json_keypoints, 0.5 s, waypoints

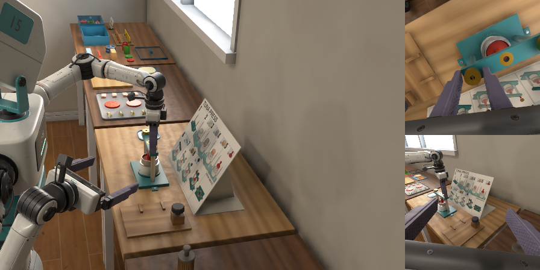R 346 -249 1255, 56 80 -23, 77 -60 -21, 128. L 491 306 1023, 0 0 -100, 16 99 0, 39. Base. Camera 368 -1322 1926, 16 87 -46, 99 -15 6
{"right": {"points": [279.3, -344.1, 1282.8, 289.3, -204.1, 1270.4, 403.5, -293.0, 1240.0]}, "left": {"points": [490.8, 305.9, 1143.0, 495.3, 334.9, 1022.9, 486.1, 276.8, 1023.0]}, "base": [0.0, 0.0, 0.000]}

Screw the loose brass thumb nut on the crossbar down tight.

{"right": {"points": [279.3, -344.1, 1282.8, 289.2, -204.1, 1270.3, 403.5, -293.0, 1239.9]}, "left": {"points": [491.0, 305.8, 1143.0, 470.6, 326.9, 1023.0, 511.5, 284.7, 1023.0]}}
